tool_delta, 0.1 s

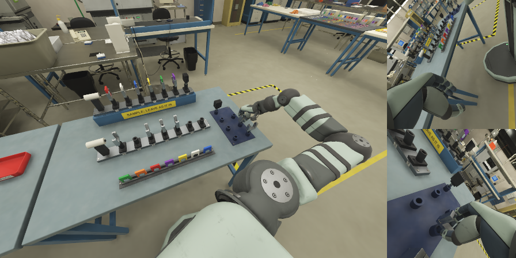R 283 536 517, 1 100 -1, -48 1 88, 14, tips 13 26 104, 18 52 105, 4 54 105, -11 52 102. L -459 443 -282, -2 99 -12, -20 -12 -97, 30, tips 13 -18 104, 17 -60 105, 3 -60 105, -11 -61 103. Base. Head -41 50. Camera 602, 0 77 64, 100 0 0

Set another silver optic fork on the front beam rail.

R500500499500500500486t501510497i500494498m500498499r500497500 L500500500500500500499t499500500i500500500m500500500r500500500 B500500500
